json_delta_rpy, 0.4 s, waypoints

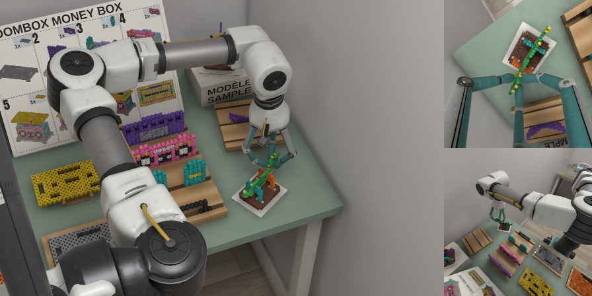R 402 -546 861, 2 -10 -99, 88 47 -3, 11, tips 0 -13 199, 10 7 199, -8 7 198. Base. Camera -527 -46 2101, 61 -25 -75, -37 -93 1

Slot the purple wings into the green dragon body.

{"arm": {"position": {"x": 9.9, "y": -3.6, "z": 43.7}, "rotation": {"roll": 0.6, "pitch": 0.1, "yaw": -2.4}, "grip": 0.11, "thumb": {"thumb_x": 0.0, "thumb_y": -3.0, "thumb_z": 0.0}, "index": {"index_x": 3.4, "index_y": 1.0, "index_z": 1.0}, "middle": {"middle_x": -5.5, "middle_y": 0.8, "middle_z": 1.2}}, "base": {"forward": 0.1, "left": 0.2, "turn_left": 0.0}}
